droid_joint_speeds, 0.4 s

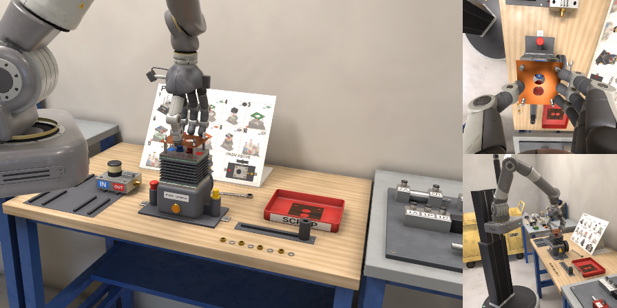R joints 23 32 60 122 -52 55 0, 448 213 1009, 0 1 -100, 69 72 1, 61, tips 0 -42 175, 30 42 178, 0 42 178, -30 42 178. Torso joints 822. Base. Camera 46 -879 1354, 42 85 -33, 90 -43 4

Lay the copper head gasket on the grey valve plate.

[-0.02, 0.07, -0.02, 0.02, -0.09, -0.04, 0.09, 0.70, 0.000, 0.000, 0.000, 0.000, 0.000, 0.000, 0.000, 0.000, 0.000, 0.000, 0.000, 0.000, -0.001, 0.000, 0.000, 0.000]
